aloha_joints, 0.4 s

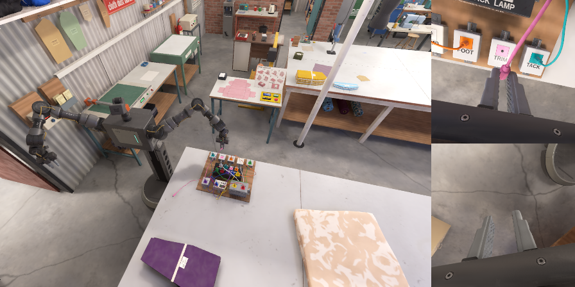R joints -25 132 11 109 -57 29 -94, 437 -501 1173, 1 1 -100, -71 71 0, 27. L joints 54 140 -102 92 -49 28 46, -81 743 1080, 6 0 -100, -6 -100 0, 12. Torso joints 836. Base. Camera 1012 919 2391, -65 -14 -75, -20 98 -1
[0.934, 2.436, -1.785, 1.607, -0.850, 0.488, 0.805, 0.11, -0.429, 2.304, 0.185, 1.902, -0.997, 0.505, -1.636, 0.24, 0.836, 0.000, 0.000, 0.000]

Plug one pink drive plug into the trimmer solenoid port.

[1.216, 2.508, -1.949, 1.391, -0.724, 0.818, 0.620, 0.00, -0.432, 2.306, 0.187, 1.901, -0.996, 0.506, -1.634, 0.24, 0.836, 0.000, 0.000, 0.000]
